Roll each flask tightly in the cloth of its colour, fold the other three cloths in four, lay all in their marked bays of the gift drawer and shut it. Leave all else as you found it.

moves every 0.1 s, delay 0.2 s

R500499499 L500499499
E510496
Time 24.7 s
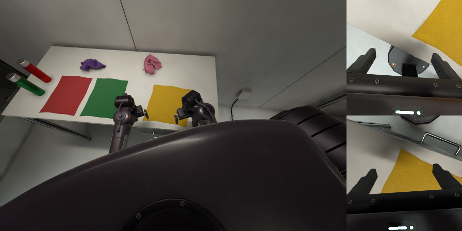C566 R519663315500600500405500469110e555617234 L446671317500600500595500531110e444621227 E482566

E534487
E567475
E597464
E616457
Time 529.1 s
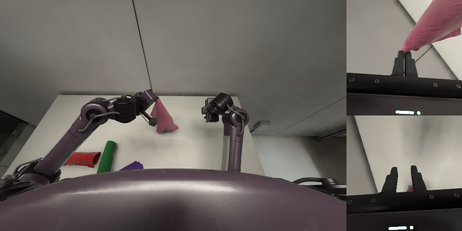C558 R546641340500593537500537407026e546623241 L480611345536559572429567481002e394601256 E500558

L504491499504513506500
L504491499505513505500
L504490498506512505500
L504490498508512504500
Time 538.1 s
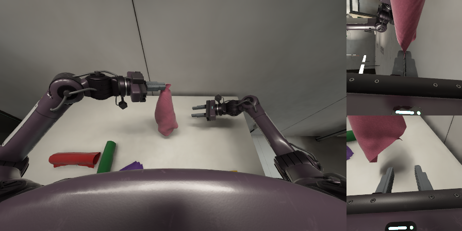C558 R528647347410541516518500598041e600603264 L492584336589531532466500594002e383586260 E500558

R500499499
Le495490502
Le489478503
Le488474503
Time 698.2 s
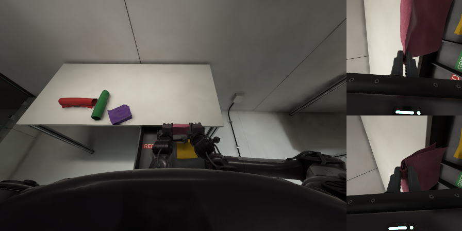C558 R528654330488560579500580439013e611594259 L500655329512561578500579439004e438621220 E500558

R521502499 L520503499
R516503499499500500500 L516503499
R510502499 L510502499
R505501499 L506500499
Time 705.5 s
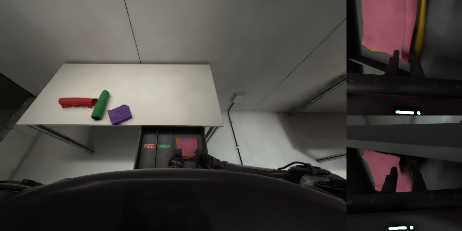C558 R539714302488590543500543410027e606602253 L511714302512590542500543410019e452621221 E500558

R499497498 L499497498
hold
hold
hold
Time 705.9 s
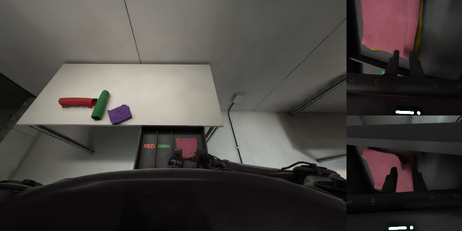C558 R539713301488591541500541409027e606601253 L511713301512591540500541409019e452621221 E500558

R499495499 L499495499
R499489499 L499489499
R499480500 L499481499501500500500
R499471501 L499472501
R498465502 L498465502501500499500e494498492
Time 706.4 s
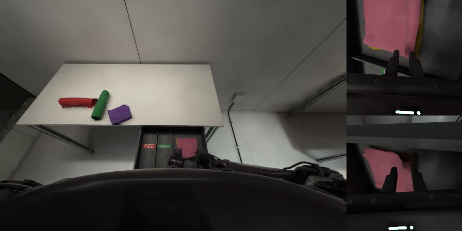C558 R539710301488590541500541409027e609599252 L510710301512591541500541409019e450621219 E500558

R496461504502500500500 L496461504502500499500e493498492
R493460508505500500500 L494460508505500500500e490500496
R491462512508500500500 L490462512508500500500e488501499
R487465516509500499500 L486464516509500500500
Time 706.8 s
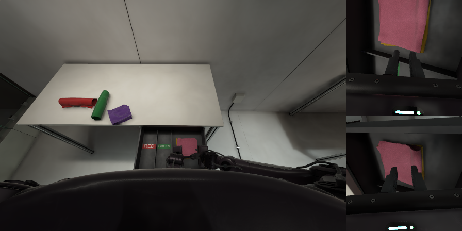C558 R538694303488590543500543410027e614593252 L510694303513589543500544410019e446620216 E500558

R483467519509500499500 L482467520509500500500
R481470523509500500500e494502512 L479470523509500500500
R480473525509500500500 L477473525509500500500
R481477527510500500500 L475478527510500500500
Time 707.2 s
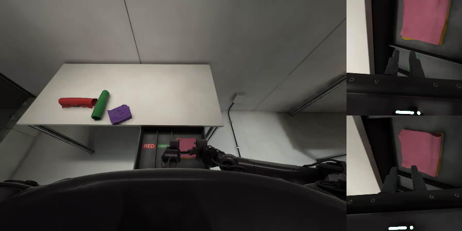C558 R532678311488583554500554416027e614592255 L503678311513583555500555417019e439620216 E500558

R481482528511500500500 L474482528511500500500
R482486528511500500500 L472485529511499500500
R483488528510500500500 L471488529510499500500
R486491526509500500500 L474492526508500500500
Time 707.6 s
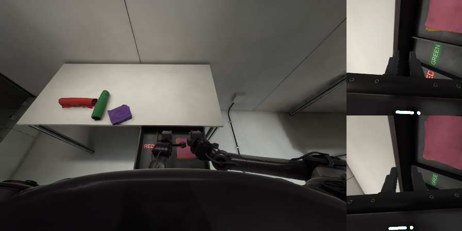C558 R524669323488574566500567425027e608596262 L493669324513574567500567426019e432620218 E500558

R488493523507500500500 L478495522507501500500
R491496515505500500500 L484497514505500500500
R494498508503500500500 L490498507503500500500
R498499503 L496498503502500500500
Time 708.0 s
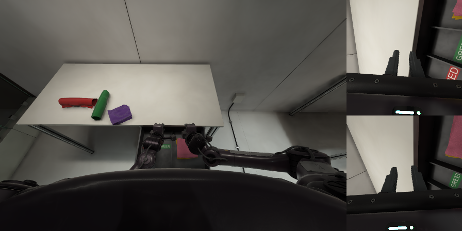C558 R519666335488566574500575434027e602599266 L482666335513565575500575434019e426619220 E500558

R500499500501500500500 L499499500
hold
hold
R499499499
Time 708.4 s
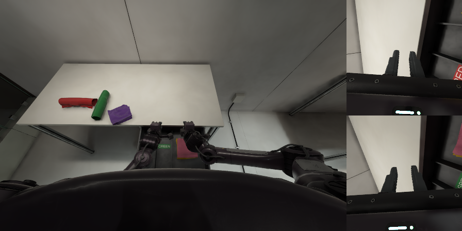C558 R518666336488564576500576435027e602600267 L480666336513564576500577436019e425619220 E500558

hold
hold
L500499499
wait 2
R500499498500499499540 L500499499500500500540
R500499498499497498540 L500499499499500500540
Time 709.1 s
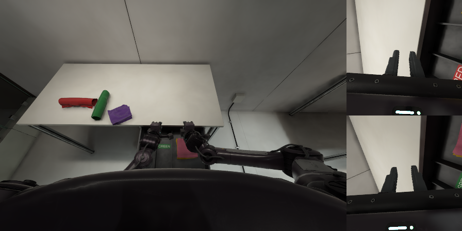C558 R518666336488564576500576435027e602600267 L480666336513564576500577436019e425619220 E500558

R501498497498495496540 L499498498497500500540
R501497496498492494540 L498497497496500501540
R501497494497489493540 L497497496495499501540
R502496493496488491540 L497496495494499501540
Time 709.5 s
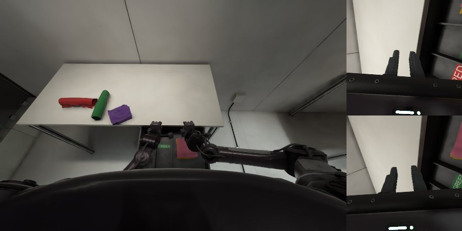C558 R518665335486567573510574434027e604598267 L480665336512567574500574433028e426619221 E500558

R503495493496487490540 L497495495494499501540e506502502
R502496493496486490540 L497496495493499501528
R502497492496485490540e508489502 L498497495493500501500
R503496492495485490529 L497496495493500501500
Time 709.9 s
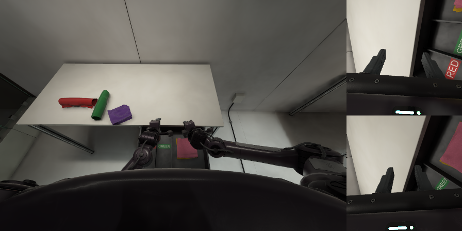C558 R519664333482573566534567434055e608593266 L479664334510574567500567426085e427620221 E500558

R503495493495486490500 L496496495493499502500
R502496492495486489500 L497495495493499502500
R502496493496486489500 L497495495493499501500
R503496493496485490500 L497496495494499501500
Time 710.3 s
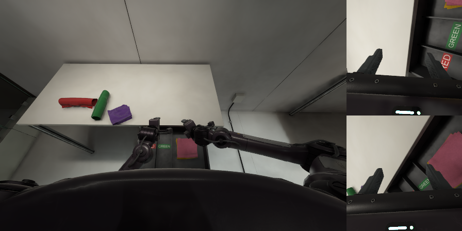C558 R521662330481581556558555440084e610590267 L478662332508581558499559419085e427621224 E500558

R503496492495485490500 L497496495494499501500
R503497492495486490500 L497496494493499501500
R503496492496486489500 L497495495493500501500
R504496492496486489500 L496495495493500501500
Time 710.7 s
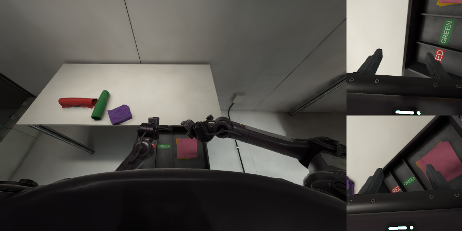C558 R522660327482587547578541453084e609589270 L477660330506586550499550413085e427621228 E500558

R503496493495486490500 L496495494493499501500
R504496493495486490500 L497495494493499502500
R504496492495486489500 L497495495493499502500
R504496493496486489500 L497495495493499501500
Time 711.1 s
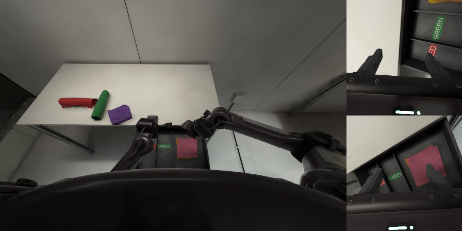C558 R524658324487592537592525469084e606589275 L475658328503591540499540409085e426621232 E500558

R503495493496486490500e488492521 L497495494493499501500
R504495493496487490500e489486524 L497495495494500501500
R504496494496489491500e490485521 L497496496495500501500
R503497495497491493500e492486517 L498497496496499501500
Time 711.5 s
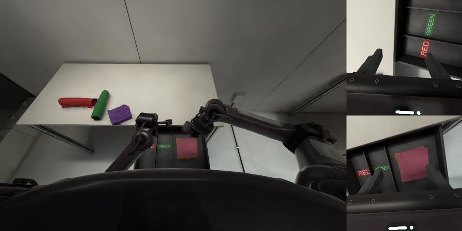C558 R526656321495595530599508489084e601585283 L474656326501595531499531405085e426621237 E500558

R502498496498494495500e495489512 L499498496497499500500
R501498497499496497500e496492508 L499499498498500500500
L500499498
hold
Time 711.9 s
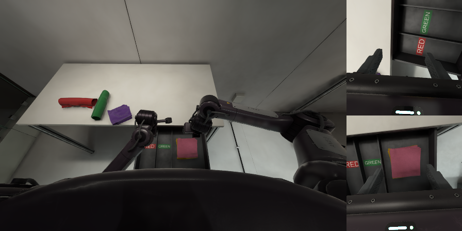C558 R527656320500596526600500499084e599581289 L474656325500597526499526403085e427622238 E500558

hold
hold
B500501500
B502505500
B504511500
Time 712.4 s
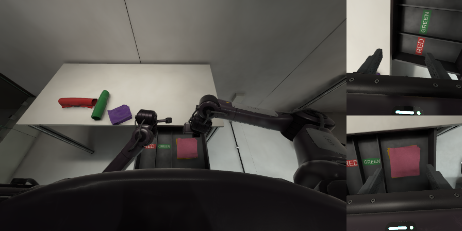C558 R527656320500596526600500499084e599580289 L474656325500597526499526403085e426621238 E500558

B506518500
B508523500
B509529501
B511534501
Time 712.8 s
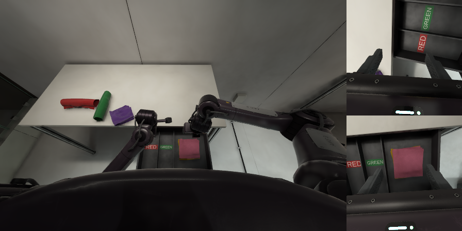C558 R527656320500596526600500499084e598581290 L473656326500597526499526403085e426622238 E500558

B513538500
B515543500
B516547501
B517551501
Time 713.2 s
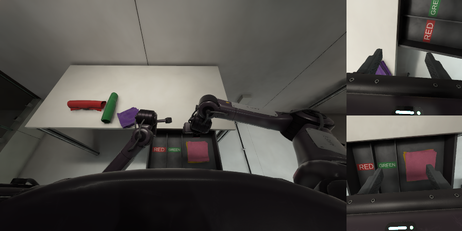C558 R527656320500596526600500499084e598581289 L473655326500597526499526403085e426622239 E500558

B518555501
B519558501
B520561501
B521562500
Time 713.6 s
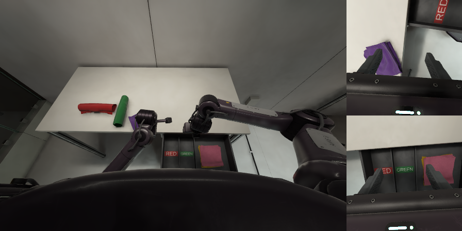C558 R527656320500596526600500499084e598581289 L473656325500597526499526403085e426622238 E500558

B522564500
B522565501
B522566501
B521566501
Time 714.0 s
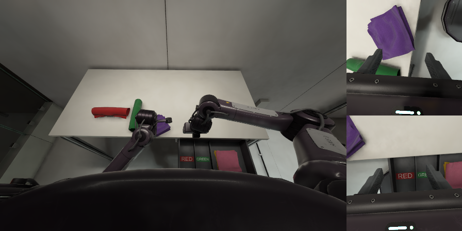C558 R527656320500596526600500499084e599580289 L474656325500597526499526403085e426622238 E500558

B521566501
B521564501
B521563501
B521561501
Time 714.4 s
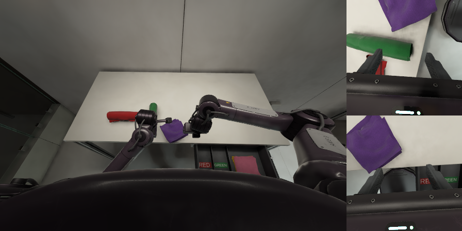C558 R528656320500596526600500499084e600580289 L474656325500597526499526403085e427621238 E500558

B520558500
B518555500
B517551501
B516547501
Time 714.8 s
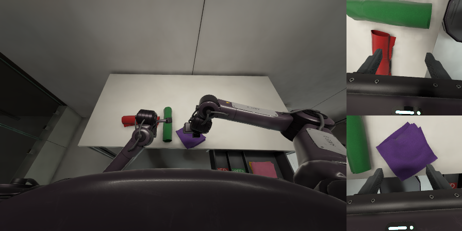C558 R528656320500597526600500499084e600580288 L474656325500597526499526403085e427621238 E500558

B514543501
B513539500
B512534500
B510529500
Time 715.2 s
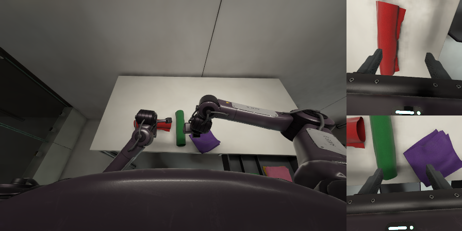C558 R528656320500596526600500499084e600580289 L474656325500597526499526403085e427621238 E500558

B508524501
B506518501
B504512500
B502506500
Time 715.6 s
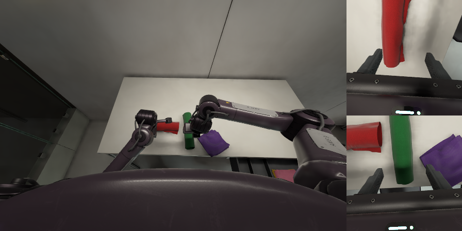C558 R528656320500596526600500499084e600580289 L474656325501597526499526403085e427621238 E500558

hold
hold
hold
hold
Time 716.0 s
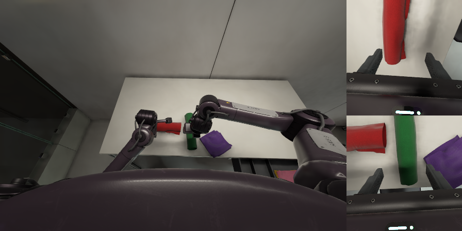C558 R527656320500596526600500499084e599580289 L474655325500597526499526403085e426621238 E500558

hold
hold
R499500500 L500500501499500500500
R500501502499500499500e497495506 L501500503
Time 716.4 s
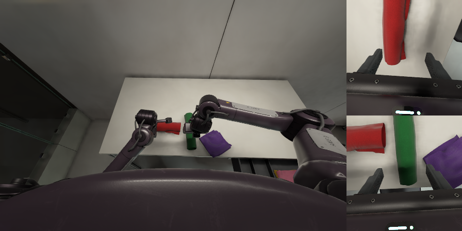C558 R527656320500596526600500499084e599580289 L474656325500597526499526403085e427621238 E500558

R499502505498500499500e493491510 L503501507498500500500
R498503508497501498500e491493511 L503503512495500500500
R498506511496501497500e487493513 L503505517493500500500
R499508513495500497500e485489515 L504507520493500500500
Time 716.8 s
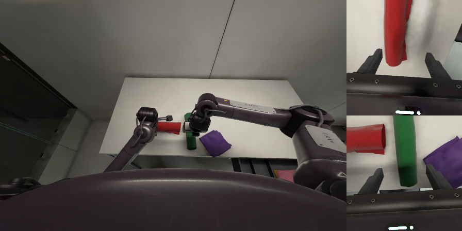C558 R527657323502597524600498499084e596578293 L475657329500598522499522402085e431622243 E500558

R499508514494500496500e482489516 L505508520492500500500
R498510514494501496500e479490516 L505510519491500500500
R499512513493501496500e477490516 L505512517490501500500
R500514511493501495500e474492515 L504515515489500500500
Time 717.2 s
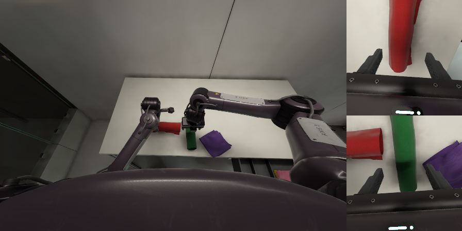C558 R526662329508599515600492498084e589574299 L477661338500600508499508400085e442622253 E500558

R500516508492501495500e470494514 L503517511488500500500
R500518506492501495500e469496512 L503519507488500500500
R501520503495500496500e475499508 L501522502492500500500
R503522499498500498500e484502504 L500523498497500500500
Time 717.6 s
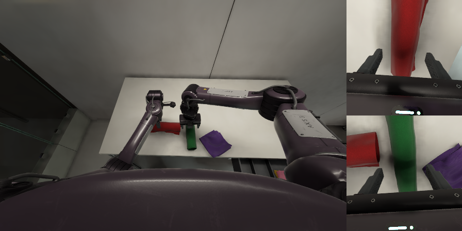C558 R527669333516599502599485498084e577571305 L479669344500599489499489401085e451618264 E500558

R504523498e489506501 L500523495499500500500
R504522498 L500522495
R504519498 L500520496
R504515499 L500516496
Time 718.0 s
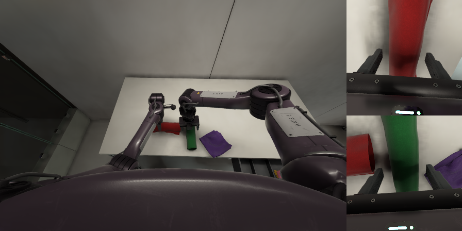C558 R528680334517598500598483499084e572573305 L479680343500599486499486401085e454617264 E500558

R503510500 L499510496
R501506499 L499505497
L499502498
hold
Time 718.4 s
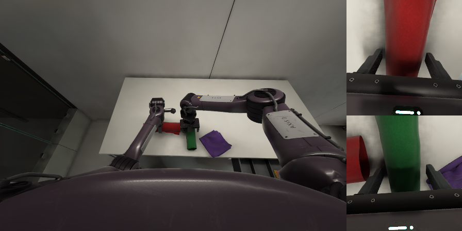C558 R529685334517599500598483499084e571575304 L479685342500599486499486401085e455617263 E500558

hold
hold
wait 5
R501499498
hold
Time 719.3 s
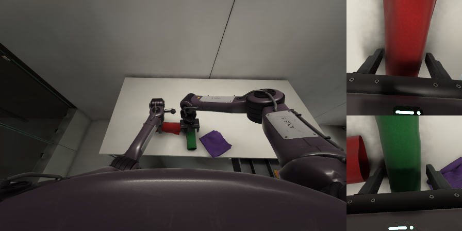C558 R530685334517599500598483499084e572575304 L479685342500599486499486401085e455617263 E500558

hold
hold
R499499499500500500495 L500499499500500500495
R498499499
R497500499 L501499499500501500500
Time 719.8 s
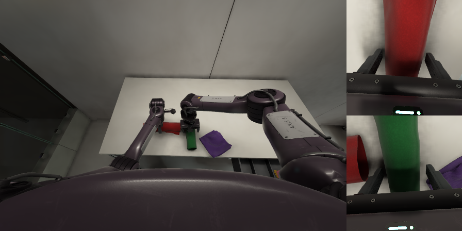C558 R530685333517599500599483498084e572575304 L479685342500599486499486401085e455617263 E500558

hold
R499499499500500500495
L500499499500500499495
R499499499500500500495
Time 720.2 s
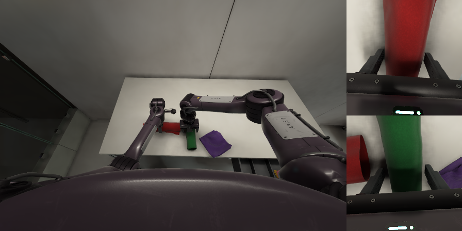C558 R529685333517599500599483499074e571575304 L479685342500599486498486401080e455617264 E500558

L499499499501500500495
R500499499500500499495 L499499499
L499499499500500500495
R500499499500500500495
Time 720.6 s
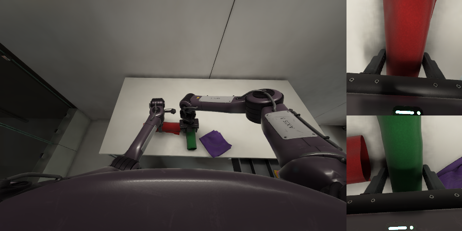C558 R529685334518598500598482498064e571576304 L479685342500599487498487401070e455618263 E500558

L500499499500500500495
R499499498500500500495
R499499498 L500499499500500500495
R499499499500500500495
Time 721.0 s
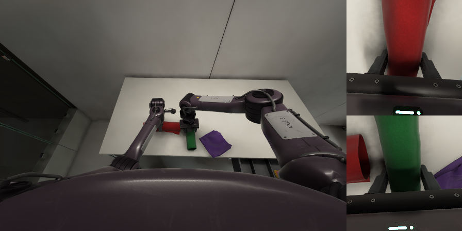C558 R529685334518598499598482498058e571575304 L479685342500599486498486401060e455617263 E500558

R500499499 L499499499500500500495
R500499499500500500495
L500499499500500500495
hold
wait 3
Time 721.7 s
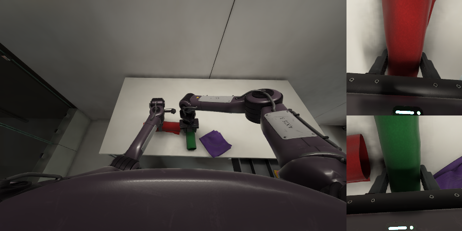C558 R529685334518598499598482498057e570576305 L479685342500599486498486401058e455617264 E500558

L500499498
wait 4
R500498499 L499497499
R500495499 L499495499
R500491499 L500491498
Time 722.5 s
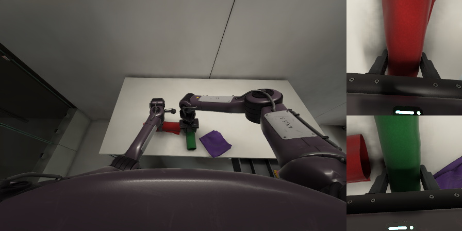C558 R529685334518598499598482498057e571575304 L479685342500599486498486401058e455617263 E500558

R500487498 L500486498
R500482498 L499482499
R500479498 L499479499500499500500
R500478499500500501500 L500479499
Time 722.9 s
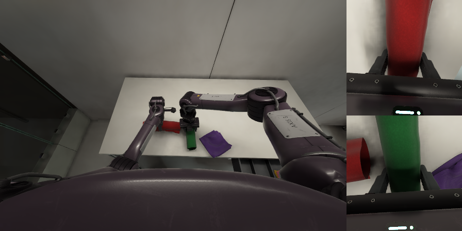C558 R529680333518598500598482498057e573573305 L479680342500599486498486401058e454618263 E500558

R500479498 L500480499
R500482499 L499482499
R499486499e498488504 L499485499
R499490499e497488504 L500489499
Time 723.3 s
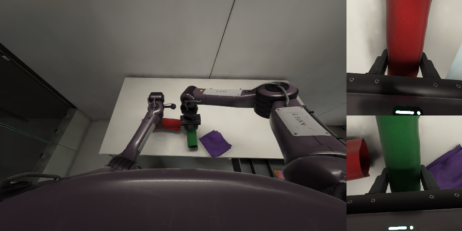C558 R529671333517599500599483498057e576569305 L479671342500599486499486401058e452618263 E500558

R500493498e497492503 L500493499
R500496498e497496502 L499497499501500501500
hold
L500499499500500500500
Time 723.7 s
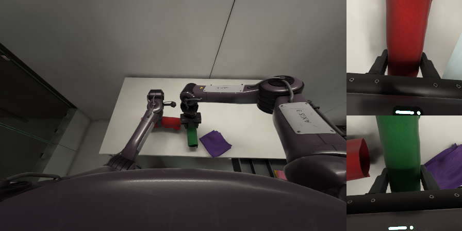C558 R529668333517599499599483498057e576564307 L479668342500599486499486401058e451618263 E500558

L500498499
hold
hold
hold
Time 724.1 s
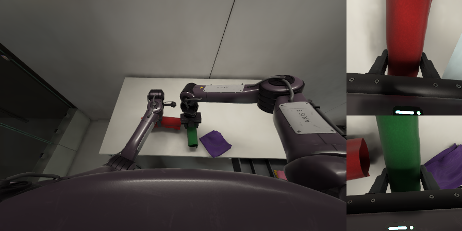C558 R529668333517599499599483498057e576564307 L479668342499599486499486401058e451618264 E500558

hold
hold
hold
hold
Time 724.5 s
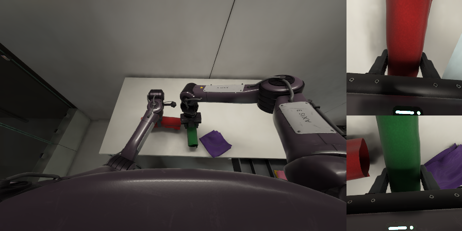C558 R529668333517599499599483498057e576564307 L479668342499599486499486401058e451618264 E500558

hold
hold
hold
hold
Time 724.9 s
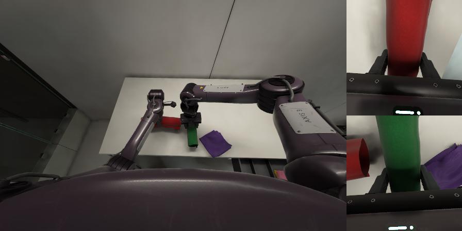C558 R529668333517599499599483498057e576564307 L479668342499599486499486401058e451618264 E500558

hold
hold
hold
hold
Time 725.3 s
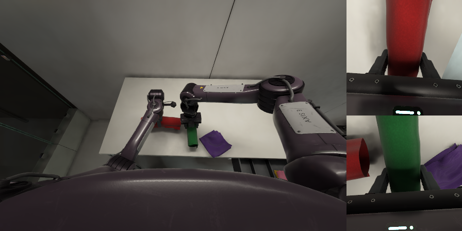C558 R529668333517599499599483498057e576564307 L479668342499599486499486401058e451618264 E500558

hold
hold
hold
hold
